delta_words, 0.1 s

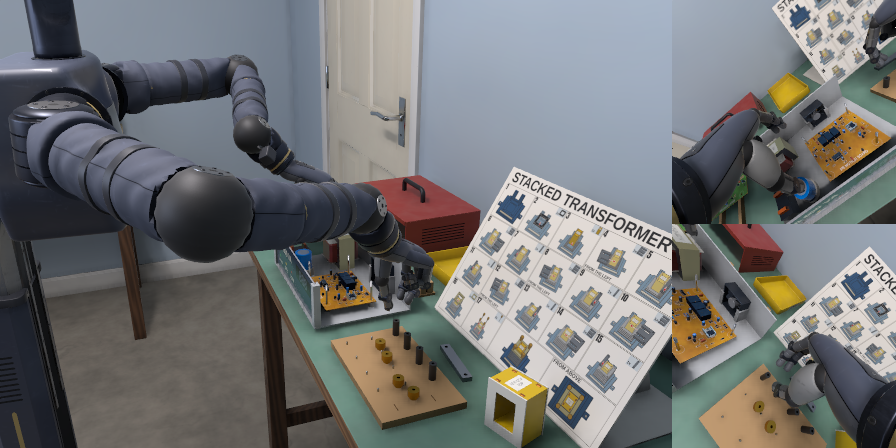R 94 488 894, -3 100 4, 75 -1 66, 24, tips 15 28 124, 24 66 125, 6 66 125, -10 40 66, -21 39 60. L -37 443 1137, 12 99 -5, -98 11 -18, 86, tips 15 4 124, 24 -97 125, 6 -97 125, -10 -40 66, -21 -39 59. Base. Camera 1397, -1 37 93, 100 2 0

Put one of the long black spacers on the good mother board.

R right 1 down 23 away 10 tipnear 2 cw 2 tipright 1 open 1t500500500i500500500m501500500r500500500l500500500 L left 20 down 1 away 62 tipnear 4 cw 7 open 1t500500500i500500500m500500500r500500500l500500500 B500500500
